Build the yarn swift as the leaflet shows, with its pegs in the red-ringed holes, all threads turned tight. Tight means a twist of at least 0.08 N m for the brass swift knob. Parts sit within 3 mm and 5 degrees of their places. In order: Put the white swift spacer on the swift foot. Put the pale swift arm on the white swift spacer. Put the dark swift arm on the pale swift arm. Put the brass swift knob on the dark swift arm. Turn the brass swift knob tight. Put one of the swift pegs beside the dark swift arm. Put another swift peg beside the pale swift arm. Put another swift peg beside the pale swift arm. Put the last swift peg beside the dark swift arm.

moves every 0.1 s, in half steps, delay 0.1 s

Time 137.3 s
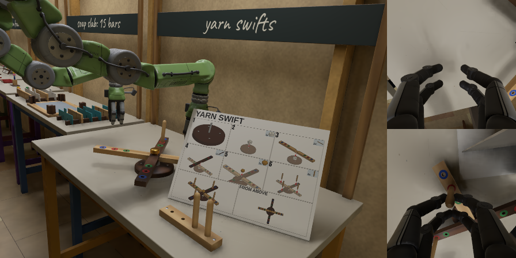C516 R507586512495600502449500414009t518486645i518511646m482505645r482496645e449518463 L420585569500600500541500409034t518525647i518475646m482475647r482525646e361535521

hold
R495502498499500498500t500515493i500478489m500479488r500521488
R492498498497500495500t500499500i500499500m500499500r500501500
R490494498497500495500i500501500m500501500r500499500
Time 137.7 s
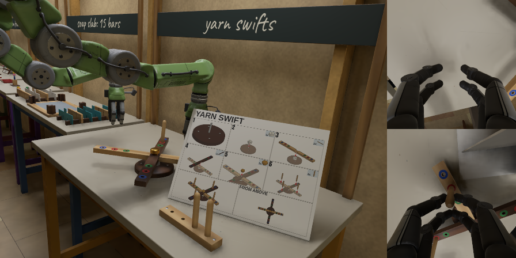C516 R506585512496600502449500414009t518486645i518511646m482506645r482496645e448518463 L420585569500600500541500409034t518525647i518475646m482475647r482525646e361535521

R490492498497502495500t500499500i500501500m500501500r500499500
R492492498t500499499i500502499m500501499r500499499
R496490497499500498500t500498499m500502499r500498499
R499484498t500491500i500510500m500513500r500487500
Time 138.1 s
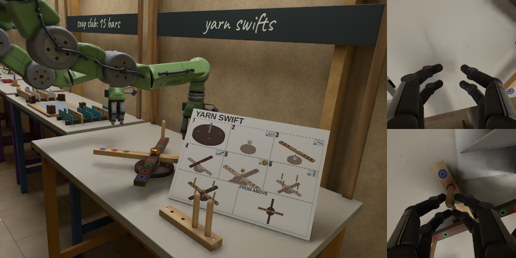C516 R505584512500600500448500415015t518483645i518514646m482508645r482493645e445519463 L420585569500600500541500409034t518525647i518475646m482475647r482525646e361535521

R497474499t500487501i500513501m500517501r500481501
R497460499t500491501m500515501
R494448497t500497501m500509501
R475444491t500502500
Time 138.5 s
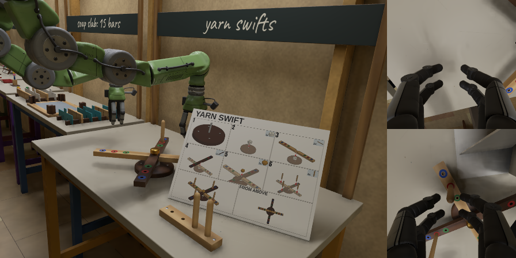C516 R505576512500600500448500415038t518472646i518526646m482524646r482475647e445517463 L420585569500600500541500409034t518525647i518475646m482475647r482525646e361535521

R451448481t500502500
R435458460t500501500r500499500
R428466437
R432478414
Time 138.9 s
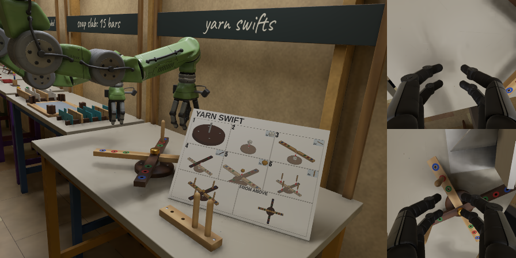C516 R492567504501600501448501414037t518473646i518526646m482526647r482474647e434519454 L420585569500600500541500409034t518525647i518475646m482475647r482525646e361535521

R446488402
R463498393
R482504390
R499506387
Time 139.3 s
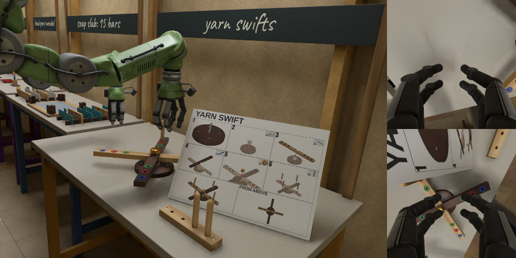C516 R484565485501600501448501415037t518473646i518526646m482526647r482474647e424522443 L420585569500600500541500409034t518525647i518475646m482475647r482525646e361535521

R513504389
R524502388
R529500389
R532500390
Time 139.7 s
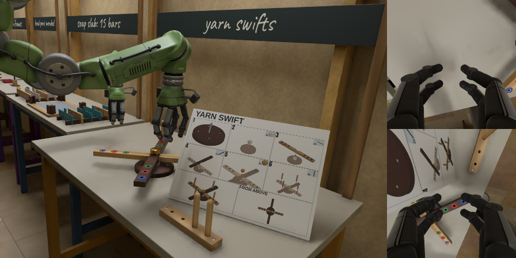C516 R488566461500600501448501414037t518473646i518526646m482526647r482474647e419522434 L420585569500600500541500409034t518525647i518475646m482475647r482525646e361535521

R537502392
R538508393
R538516396
R535532400
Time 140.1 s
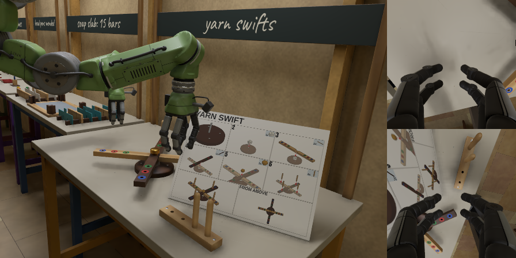C516 R496567439499600501448500414037t518473646i518526646m482526647r482474647e421521429 L420585569500600500541500409034t518525647i518475646m482475647r482525646e361535521

R533548410
R527566427
R521578446
R512576467
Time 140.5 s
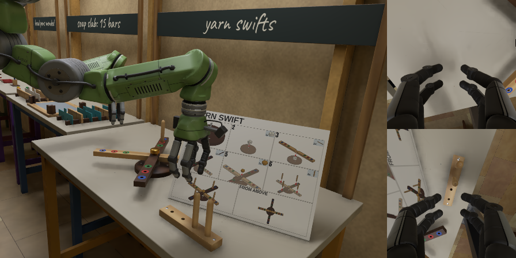C516 R503581420499600500448500414037t518473646i518526646m482526647r482474647e427526424 L420585569500600500541500409034t518525647i518475646m482475647r482525646e361535521

R503564485
R500548496
R497532499
R498516501
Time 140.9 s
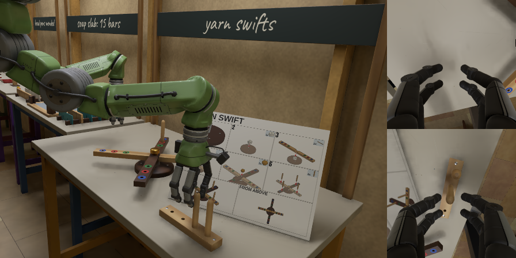C516 R504591418499600500448500414037t518473646i518526646m482526647r482474647e428529423 L420585569500600500541500409034t518525647i518475646m482475647r482525646e361535521

R498506501
R498504501
hold
hold
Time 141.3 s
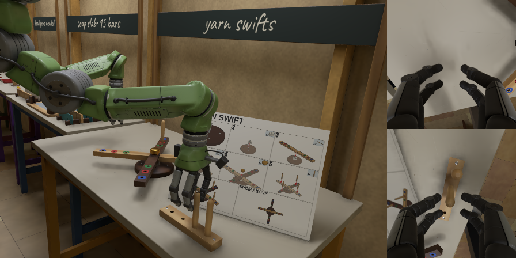C516 R504593418499600500448500415037t518473646i518526646m482526647r482474647e427530424 L420585569500600500541500409034t518525647i518475646m482475647r482525646e361535521

hold
R497498499
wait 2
Rt500504500i500495500m500495500r500505500
R500496500
Rt500504500m500495500r500505500
Rt500504500i500495500m500495500r500505500
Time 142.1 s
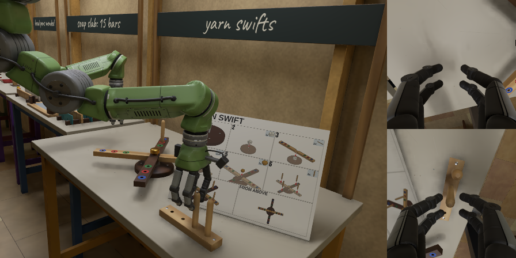C516 R504593418500600500448500414029t518477646i518522646m482522647r482478647e428530424 L420585569500600500541500409034t518525647i518475646m482475647r482525646e361535521

Rt500504500i500495500m500495500r500505500
Rt500504500i500495500m500495500r500505500
Rt500504500i500495500m500495500r500505500
Rt500504500i500495500m500495500r500505500
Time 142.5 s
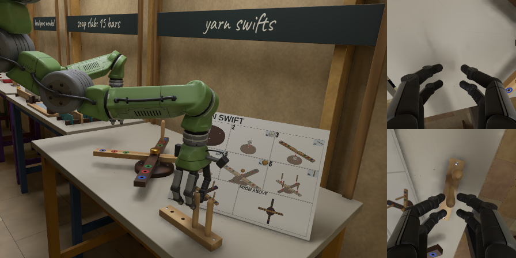C516 R504593418500600500448500414019t518482646i518517646m482516647r482484647e428530424 L420585569500600500541500409034t518525647i518475646m482475647r482525646e361535521

Rt500504501i500495500m500495500r500505500
Rt500504501i500495500m500495500r500505500
Rt500499500i500499500m500494500r500505500
Rm500494500r500505500
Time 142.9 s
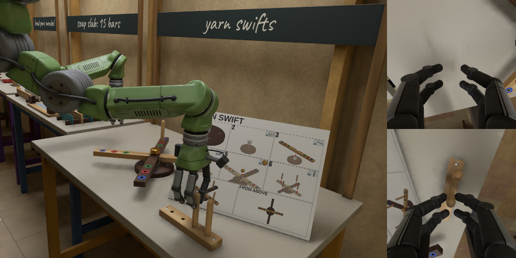C516 R504593418500600500448500414013t518485647i518514647m482511647r482488647e428530424 L420585569500600500541500409034t518525647i518475646m482475647r482525646e361535521

Rt500499499i500500499m500494500r500505500
Rr500505500
Rt500512496i500483493m500485492r500515493
Rt500523489i500468483m500470480r500529481
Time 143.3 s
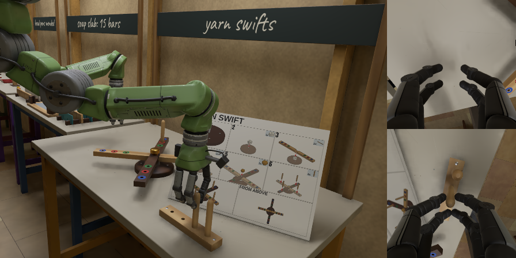C516 R504593418500600500448500414012t518485646i518513646m482506647r482494647e428530424 L420585569500600500541500409034t518525647i518475646m482475647r482525646e361535521

Rt500531483i500459472m500461468r500539469
Rm500462470
Rr500537471
Ri500460473
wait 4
R498488501
R498476501
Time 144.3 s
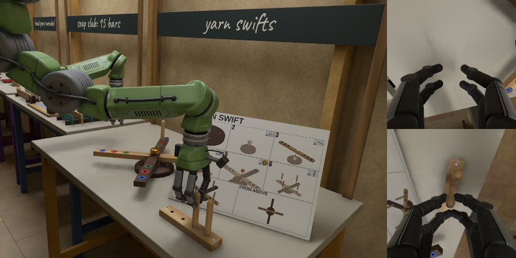C516 R504593418500600500448500414009t518486646i518511646m482504645r482495645e428530424 L420585569500600500541500409034t518525647i518475646m482475647r482525646e361535521

R496464505
R492458511
R481462533
R471466556
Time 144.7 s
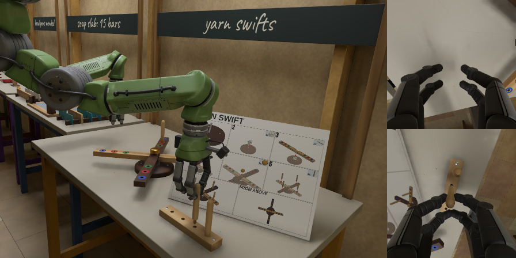C516 R504586419500600500448500415009t518486646i518511646m482504645r482495645e427528424 L420585569500600500541500409034t518525647i518475646m482475647r482525646e361535521

R459474576
R455480590
R453484595502500499500
R453486595
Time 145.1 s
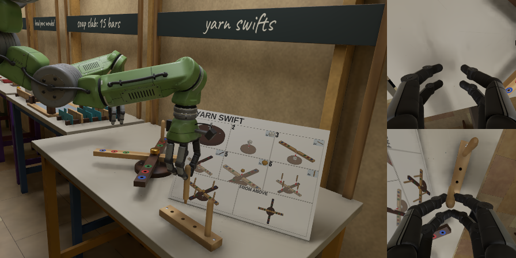C516 R495580437500600499448500414009t518486646i518511646m482504645r482495645e418528428 L420585569500600500541500409034t518525647i518475646m482475647r482525646e361535521

R453488595
R453488595
R453486595
R453484595
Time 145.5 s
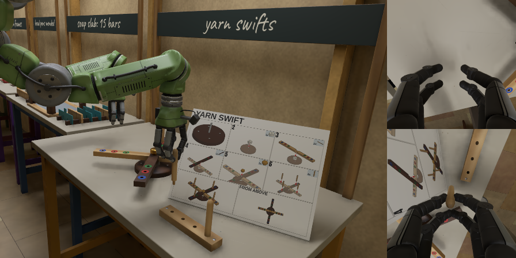C516 R487578455501600500448500414009t518486646i518511646m482504645r482495645e414528431 L420585569500600500541500409034t518525647i518475646m482475647r482525646e361535521

R449484591
R443484589
R436488584
R430490581
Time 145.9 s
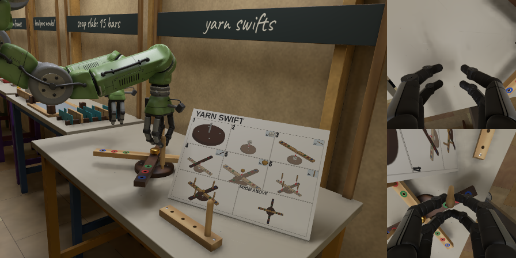C516 R476575475501600500448500415009t518486646i518511646m482504645r482495645e412528434 L420585569500600500541500409034t518525647i518475646m482475647r482525646e361535521

R424494574
R420494572
R419498568
R418500567
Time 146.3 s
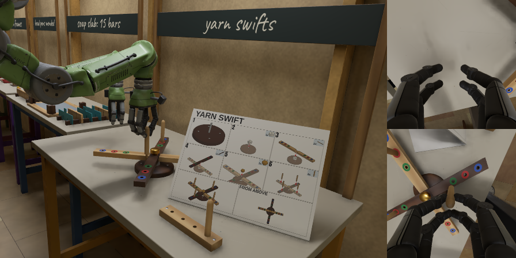C516 R460573492501600500448500414009t518486646i518511646m482504645r482495645e409529436 L420585569500600500541500409034t518525647i518475646m482475647r482525646e361535521

R417502565
R416502563
R422504558
R430506551
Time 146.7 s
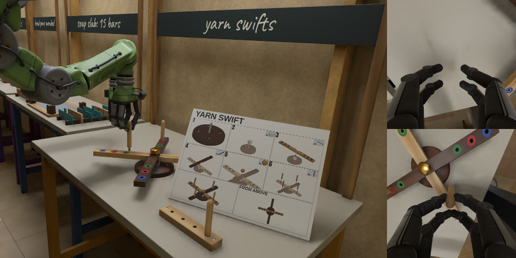C516 R442574507501600500448500415009t518486646i518511646m482504645r482495645e407530440 L420585569500600500541500409034t518525647i518475646m482475647r482525646e361535521

R442508540
R456510528
R474512516
R488512507
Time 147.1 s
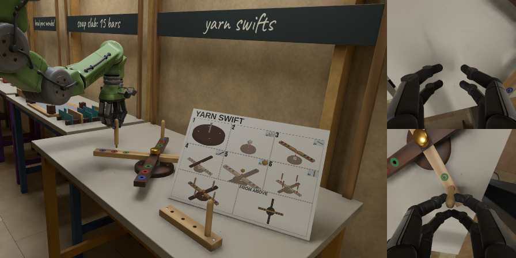C516 R428576517501600500448500415009t518486646i518511646m482504645r482495645e406532445 L420585569500600500541500409034t518525647i518475646m482475647r482525646e361535521

R494510501
R499506498
hold
R499500498
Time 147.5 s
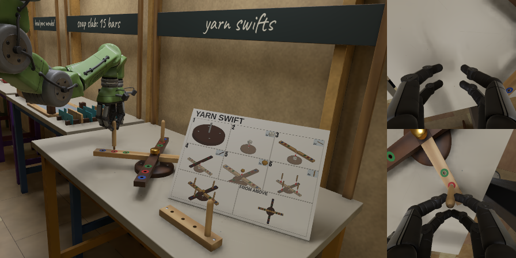C516 R427578517501600500448500415009t518486646i518511646m482504645r482495645e405533445 L420585569500600500541500409034t518525647i518475646m482475647r482525646e361535521

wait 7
R500500496
hold
hold
hold
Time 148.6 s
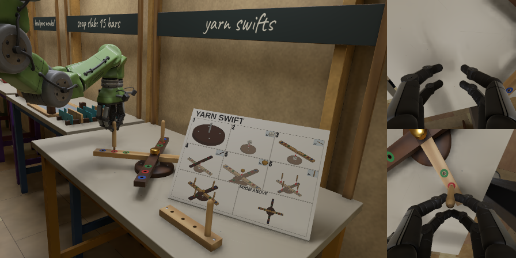C516 R428578517500600500448500415009t518486646i518511646m482504645r482495645e405533445 L420585569500600500541500409034t518525647i518475646m482475647r482525646e361535521

hold
R500500496
R500502496
R498506496
R499508498
R499510498
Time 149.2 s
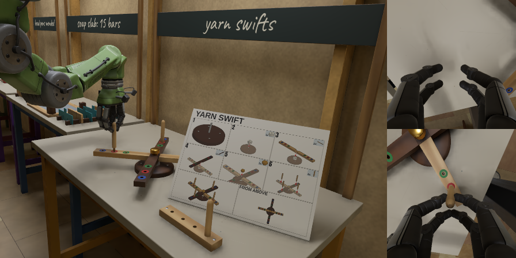C516 R428579517500600500448500414009t518486646i518511646m482504645r482495645e405534445 L420585569500600500541500409034t518525647i518475646m482475647r482525646e361535521

R496510497501500497500
R494510497502500495500
R494510497501500493500
R494510497502500495500
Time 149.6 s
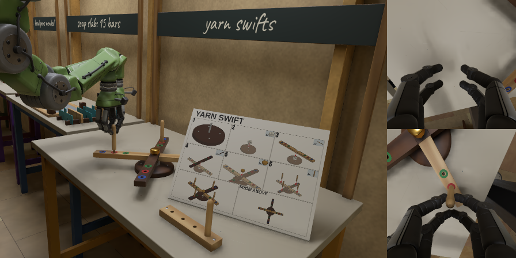C516 R427582517503600501448502414009t518487646i518511645m482504645r482495645e405535444 L420585569500600500541500409034t518525647i518475646m482475647r482525646e361535521

R496510497502500495500
R497510499
R497510499
R500512500
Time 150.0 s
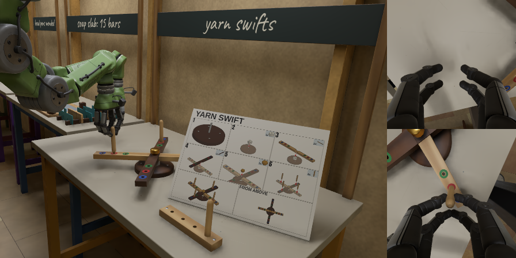C516 R426584517506600501448504415009t518487646i518511645m482504645r482495645e404536443 L420585569500600500541500409034t518525647i518475646m482475647r482525646e361535521

R500512500
R499512498
R499510498
R501508497
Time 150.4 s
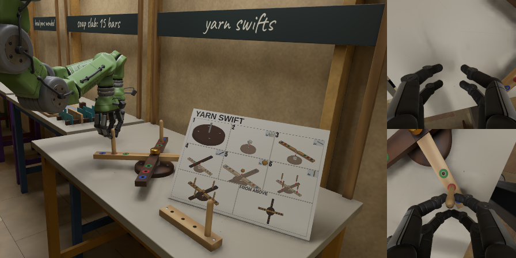C516 R426586517506600501448504415009t518487646i518511645m482504645r482495645e404537443 L420585569500600500541500409034t518525647i518475646m482475647r482525646e361535521

R500508496
R500508496
hold
hold
R503502496498500505500t500518491i500474487m500475485r500525485
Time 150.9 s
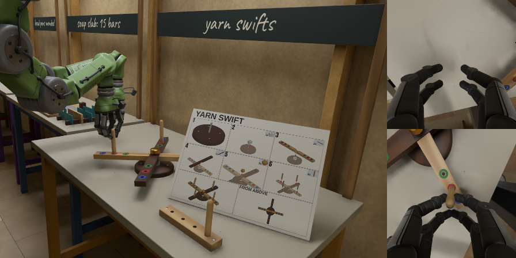C516 R427586517507600502448505415008t518487646i518511645m482504645r482495645e404537443 L420585569500600500541500409034t518525647i518475646m482475647r482525646e361535521

R505496497498500510500t500503499i500495499m500495498r500505498
R507494496498500510500t500499500i500501500m500501500r500499500
R507492496498500510500t500499500i500501500m500501500r500499500
R504492498t500499499i500501499m500501499r500499499
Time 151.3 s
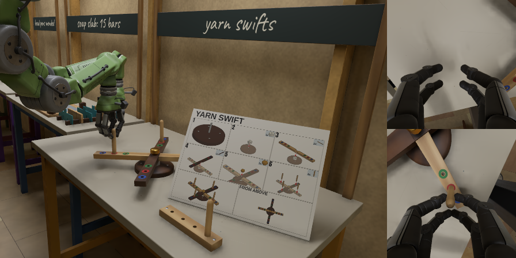C516 R427585517502600500448501415012t518485646i518513646m482506646r482493646e405536444 L420585569500600500541500409034t518525647i518475646m482475647r482525646e361535521

R499490498t500498499i500501499m500502499r500498499
R498484496t500492500i500507500m500510500r500490500
R498476496t500485501i500514501m500518501r500482501
R499460498t500489501i500511501m500517501
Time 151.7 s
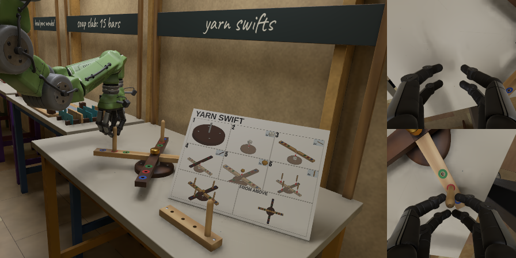C516 R428582517499600500448499415022t518479646i518517646m482512646r482488646e406535445 L420585569500600500541500409034t518525647i518475646m482475647r482525646e361535521

R503450496t500496501
R517450484t500502500
R531458470r500498500
R551470450m500501500
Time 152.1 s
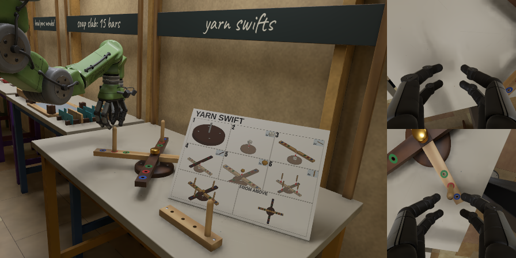C516 R429574516499600500448500414038t518472647i518526647m482525647r482475647e406531445 L420585569500600500541500409034t518525647i518475646m482475647r482525646e361535521

R568478436
R575486428
R579494426499502498500
R579500426
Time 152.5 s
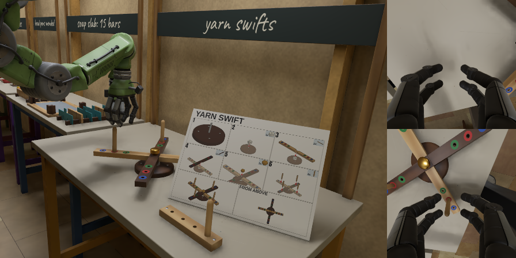C516 R443568504499600500448500415037t518473646i518526647m482526647r482474647e407528439 L420585569500600500541500409034t518525647i518475646m482475647r482525646e361535521

R579502426
R578504425
R578506425
R576508426497502499500
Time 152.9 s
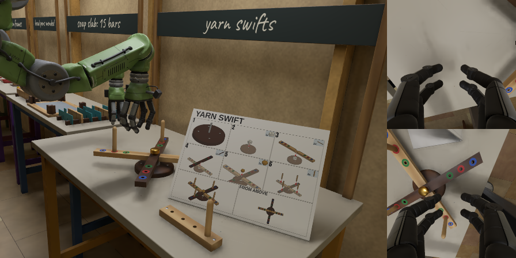C516 R460569488499600501447500415037t518473646i518526647m482526647r482474647e408526434 L420585569500600500541500409034t518525647i518475646m482475647r482525646e361535521

R575508424
R574508422
R573508420
R569510418
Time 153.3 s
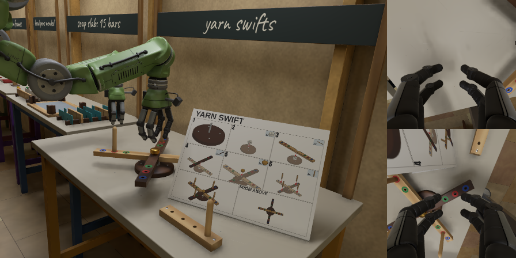C516 R476570472499600500447499416037t518473646i518526647m482526647r482474647e413526433 L420585569500600500541500409034t518525647i518475646m482475647r482525646e361535521

R563510414
R552506406
R543502402
R538496401499498498500
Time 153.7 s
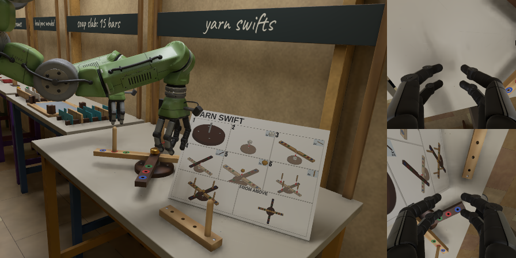C516 R490572453499600500447499416037t518473646i518526647m482526647r482474647e419525431 L420585569500600500541500409034t518525647i518475646m482475647r482525646e361535521

R538492401
R542494400499498498500
R547498405
R550512410
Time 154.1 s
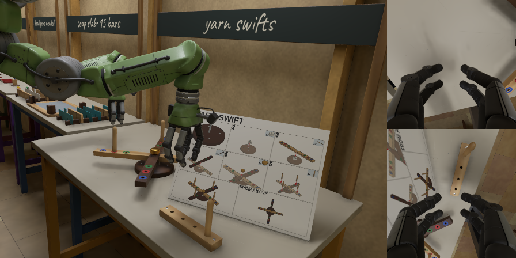C516 R501572429499600500448500415037t518473646i518526647m482526647r482474647e427522426 L420585569500600500541500409034t518525647i518475646m482475647r482525646e361535521

R549530417497498499500
R539550434e539502479 Le501502502
R530562450
R516564471
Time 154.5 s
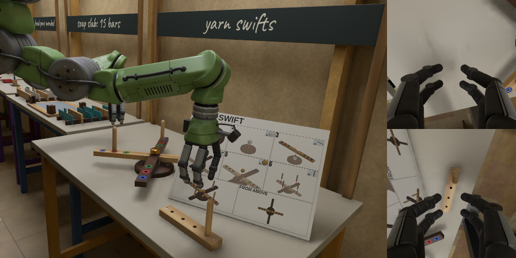C516 R510578414498600500449499414037t518473646i518526647m482526647r482474647e434522422 L420585569500600500541500409034t518525647i518475646m482475647r482525646e361535521

R507558487
R499544498
R498528501
R498516501
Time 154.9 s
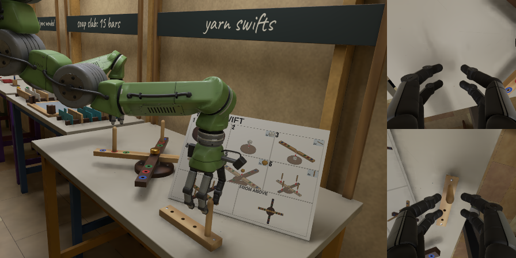C516 R512590409499600500448499414037t518473646i518526647m482526647r482474647e437526420 L420585569500600500541500409034t518525647i518475646m482475647r482525646e361535521

R498508501
hold
R496500502
hold
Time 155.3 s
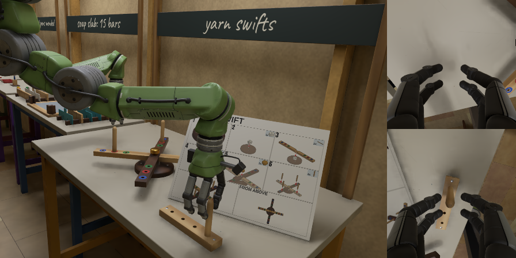C516 R512593409499600499448499414037t518473646i518526647m482526647r482474647e436527421 L420585569500600500541500409034t518525647i518475646m482475647r482525646e361535521

hold
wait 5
R496498502
hold
hold
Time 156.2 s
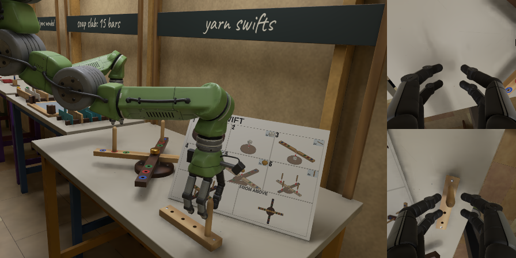C516 R512593410499600499448499414037t518473646i518526647m482526647r482474647e436527421 L420585569500600500541500409034t518525647i518475646m482475647r482525646e361535521

hold
R498498501t500505500i500495500m500495500r500505500
R498500501502500499500
R496500502i500495500m500495500r500505500
Rt500504500i500495500m500495500r500505500
Rt500504500i500495500m500495500r500505500
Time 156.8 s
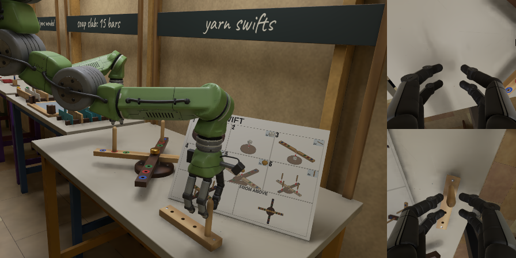C516 R512593410499600500448500414028t518478646i518522647m482522647r482478647e436527421 L420585569500600500541500409034t518525647i518475646m482475647r482525646e361535521

Rt500504500i500495500m500495500r500505500
Rt500504500i500495500m500495500r500505500
Rt500504500i500495500m500495500r500505500
Rt500504500i500495500m500495500r500505500
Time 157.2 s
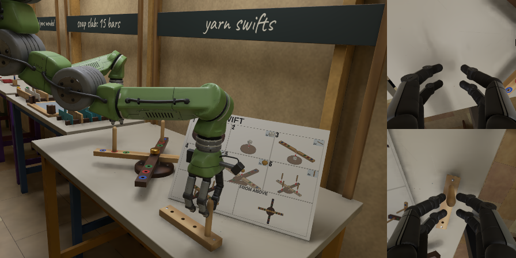C516 R512593410499600500448500414017t518483646i518516647m482516647r482483647e436527421 L420585569500600500541500409034t518525647i518475646m482475647r482525646e361535521

R498498501502500499500t500504500i500495500m500495500r500505500
Rt500499500i500500499m500495500r500505500
Rt500499500i500500499m500495500r500505500
Rm500495500r500505500
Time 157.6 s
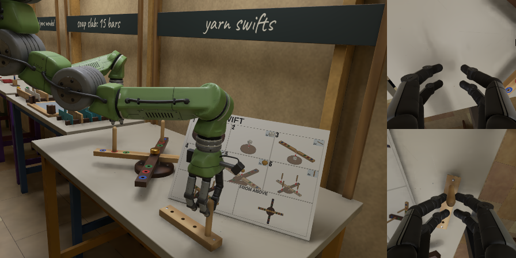C516 R512593410500600501448501414013t518485647i518514647m482511647r482489647e436527420 L420585569500600500541500409034t518525647i518475646m482475647r482525646e361535521

Rm500495500r500505500
Rt500512495i500484493m500485492r500515492
Rt500524489i500468483m500471481r500530481
Rt500531482i500459472m500461469r500539469
